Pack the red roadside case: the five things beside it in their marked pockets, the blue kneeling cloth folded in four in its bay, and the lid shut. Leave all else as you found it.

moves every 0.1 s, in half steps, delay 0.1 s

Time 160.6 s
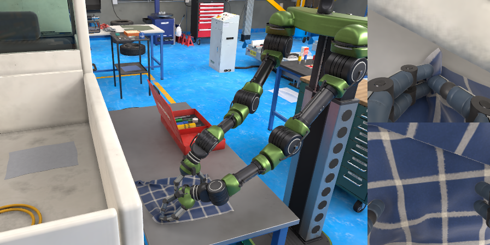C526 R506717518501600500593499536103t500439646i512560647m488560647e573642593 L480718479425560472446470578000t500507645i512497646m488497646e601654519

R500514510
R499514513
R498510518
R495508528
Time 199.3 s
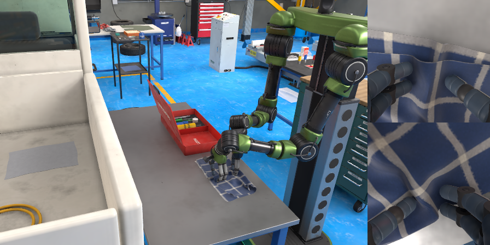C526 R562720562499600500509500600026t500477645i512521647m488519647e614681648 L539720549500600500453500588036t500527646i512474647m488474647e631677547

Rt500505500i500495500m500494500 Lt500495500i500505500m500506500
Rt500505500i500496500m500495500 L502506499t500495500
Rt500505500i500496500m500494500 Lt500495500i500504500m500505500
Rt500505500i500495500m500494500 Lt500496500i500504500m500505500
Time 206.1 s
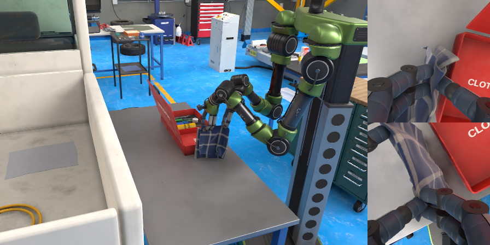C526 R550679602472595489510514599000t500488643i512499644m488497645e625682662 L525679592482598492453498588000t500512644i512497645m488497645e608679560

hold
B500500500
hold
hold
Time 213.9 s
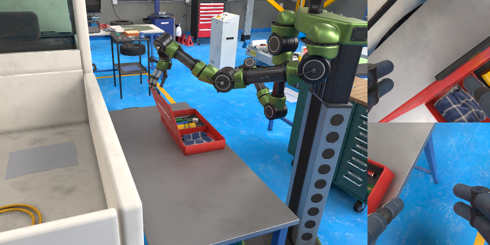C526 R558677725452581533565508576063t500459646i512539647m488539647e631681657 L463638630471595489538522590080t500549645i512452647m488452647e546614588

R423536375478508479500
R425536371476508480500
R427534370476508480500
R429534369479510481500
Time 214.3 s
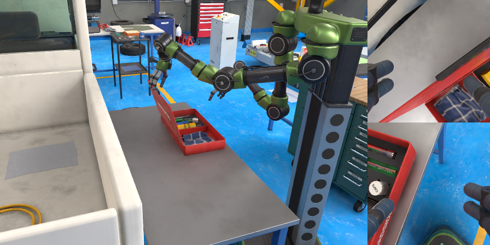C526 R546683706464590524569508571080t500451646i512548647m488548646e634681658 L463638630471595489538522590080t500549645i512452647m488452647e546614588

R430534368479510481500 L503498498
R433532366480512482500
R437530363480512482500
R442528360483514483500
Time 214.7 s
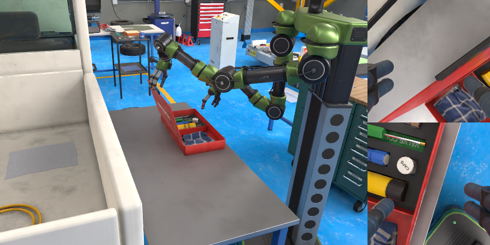C526 R535689685476596515575508566080t500451646i512548647m488548646e631682662 L463638630471595489538522590080t500549645i512452647m488452647e546615589

R445528358483514483500
R449526357484514484500
R454524356485516486500
R460522354487516485500
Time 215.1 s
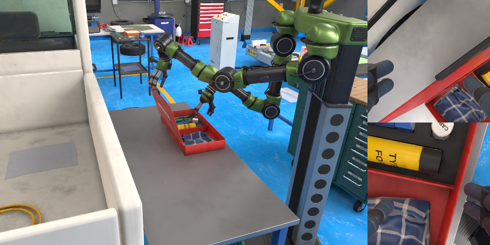C526 R526694663487599508580506559080t500451646i512548647m488548646e623682664 L463638630471595489538522590080t500549645i512452647m488452647e546615589

R465524358487518485500
R470536386490518485500
R474552423492520489500
R478566466494518492500
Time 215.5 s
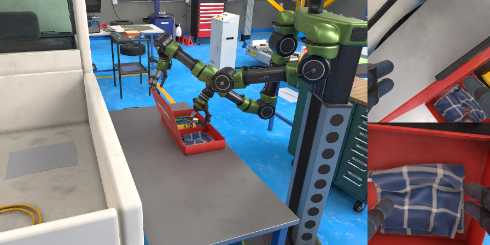C526 R519699640496600502586502551080t500451646i512548647m488548646e614681661 L463638630471595489538522590080t500549645i512452647m488452647e546615589

R483570497497516495500
R485558520
R487542529
R487528534
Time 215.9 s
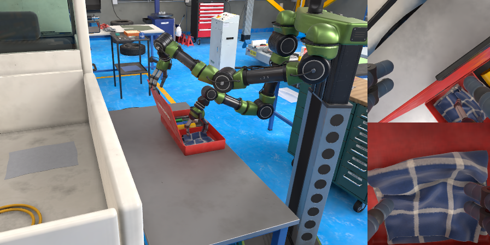C526 R516708637500600500590500544080t500451646i512548647m488548646e612680660 L463638630471595489538522590080t500549645i512452647m488452647e546615589

R488522535
R490518534
R489516533
R489514533
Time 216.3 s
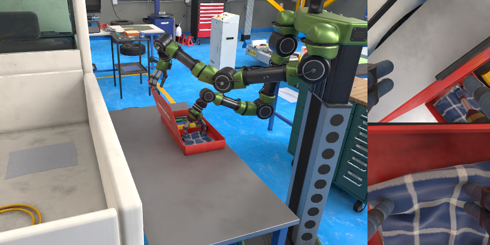C526 R514714643501600500591500543080t500451646i512548647m488548646e612680661 L463638630471595489538522590080t500549645i512452647m488452647e546615589

R489512530
R491502526
R494484522
R499452523501494502500
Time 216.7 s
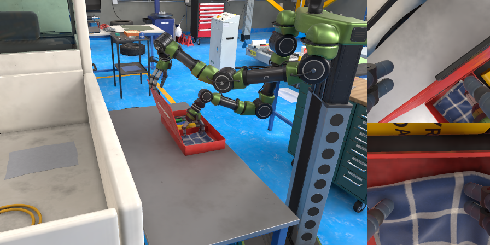C526 R512716648500600500590500543080t500451646i512548647m488548646e611680662 L463638630471595489538522590080t500549645i512452647m488452647e546615589

R505420524501490502500
R509396526500484500500
R513392528500482500500
R511420519
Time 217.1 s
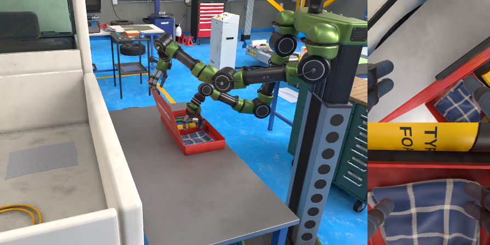C526 R512706652500600500589500546080t500451646i512548647m488548646e609680663 L463638630471595489538522590080t500549645i512452647m488452647e546615589

hold
hold
R503494500
hold
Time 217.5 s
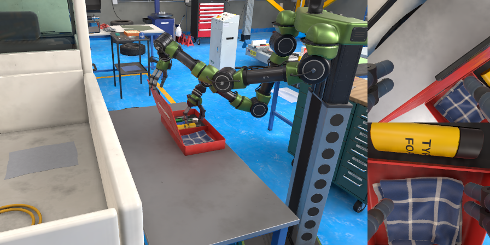C526 R513697655500600500586500552080t500451646i512548647m488548646e606679663 L463638630471595489538522590080t500549645i512452647m488452647e546615589

hold
R519492523505496504500 L510520497
R535484549509492509500 L517544500
R555476581513490515500 L524570500
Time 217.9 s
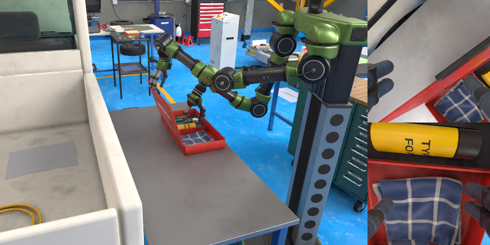C526 R513696655500600500586500552080t500451646i512548647m488548646e606679664 L463638630471595489538522590080t500549645i512452647m488452647e546615589

R567470600517488520500 L530578501
R575468611518486522500 L540574504500498503500
R577468615520484520500 L547562508499498506500
R578468616520486520500 L563538516497500510500
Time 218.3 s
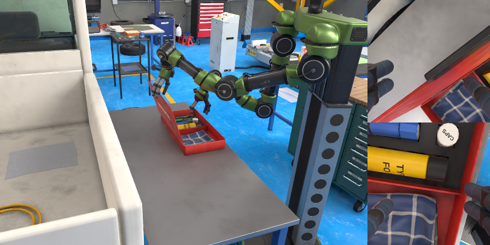C526 R522692670490599508582504557080t500451646i512548647m488548646e616681665 L467650630471595489538522590080t500549645i512452647m488452647e550626588

R578466616521486522500 L578516523495500513500
R580466615521486522500 L594500531493500517500
R580466615521486522500 L606494538491500521500
R580468615522488521500 L616492542491500521500
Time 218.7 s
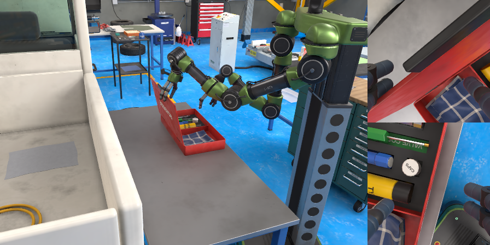C526 R534687689476596516576508565080t500451646i512548647m488548646e628682663 L478655634465593487536526589080t500549645i512452647m488451647e559639590

R580468615522488521500 L625492544490500524500
R579468613522488521500 L629498546492498523500
R580466612523488523500 L631506546492498523500
R582466611523488523500 L629518546491498521500
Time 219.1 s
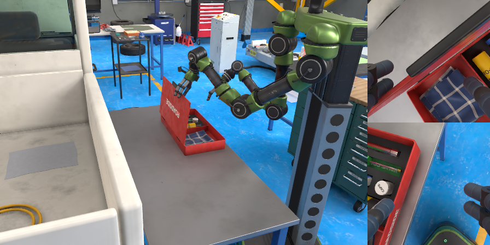C526 R546682708463590525570509571080t500451646i512548647m488548646e632681659 L496654641453586483533535588080t500549645i512452647m488452647e573651594

R582464608523490523500 L627530544491500521500
R575468594521492519500 L625544544491500519500
R562472576519494516500 L618556541491500519500
R539482548 L607574536494500519500t500499500
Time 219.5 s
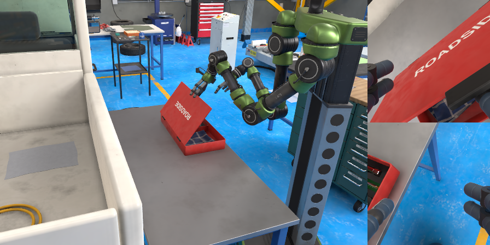C526 R559676726450581532564509576080t500451646i512548647m488548646e630682658 L517658648443579479528543586081t500550645i512452647m488452647e589661596

R522490524 L594590531492500520500
L580606526492500520500
L568616523492500520500
L554622518494500516500
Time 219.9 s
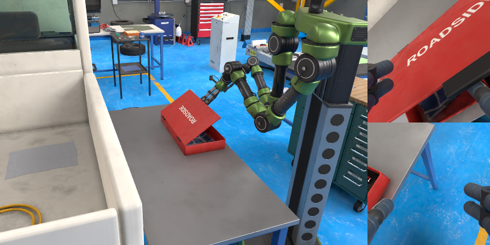C526 R564674732447577536563507578080t500451646i512548647m488548646e629682660 L532671654435572475522550584081t500550645i512452647m488452647e604669593

L544622513496500515500
L530608508t500498500
L521590505
L511568502
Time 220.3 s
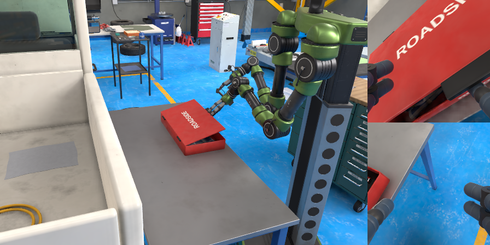C526 R564674732447577536563507578080t500451646i512548647m488548646e629682660 L540690657429565472517554582081t500550645i512452647m488452647e612674586

L507554500t500498501
L503542498
L502534499
L500530497
